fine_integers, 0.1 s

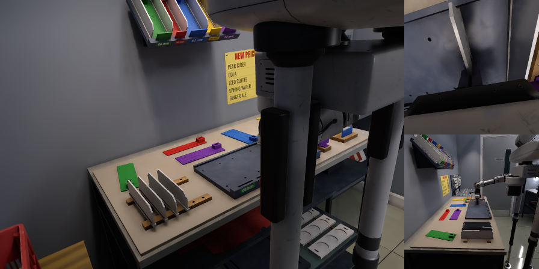R 532 -279 48, 0 0 -100, 0 -100 0, 4. Base. Camera -126 440 484, 80 -48 -36, -54 -84 -9
53233,-27905,4812,-31412,-66,-14,355,0,0,0

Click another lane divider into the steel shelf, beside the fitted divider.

53235,-27902,4812,-31406,-62,-15,1755,1,14,5
